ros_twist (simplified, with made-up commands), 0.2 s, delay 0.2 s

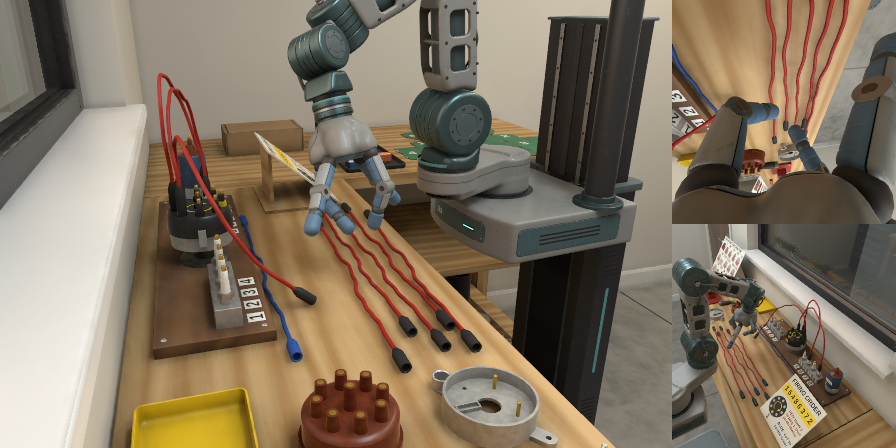R 442 201 971, -11 34 -93, -60 72 33, 26, tips 0 -22 157, 124 0 138, 0 22 158, -124 0 138. Base. Camera 755 963 1283, -32 -88 -36, -94 34 -2

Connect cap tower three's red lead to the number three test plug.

twist: {linear: {x: 0.112, y: 0.025, z: -0.075}, angular: {x: -0.11, y: -0.14, z: -0.02}}
gripper: {position: 0.025}
thumb: {thumb_x: 0.000, thumb_y: 0.000, thumb_z: 0.000}
index: {index_x: 0.000, index_y: 0.000, index_z: 0.000}
middle: {middle_x: 0.000, middle_y: 0.000, middle_z: 0.000}
ring: {ring_x: 0.000, ring_y: 0.000, ring_z: 0.000}
cmd_vel: {linear: {x: 0.000, y: 0.000}, angular: {z: 0.00}}
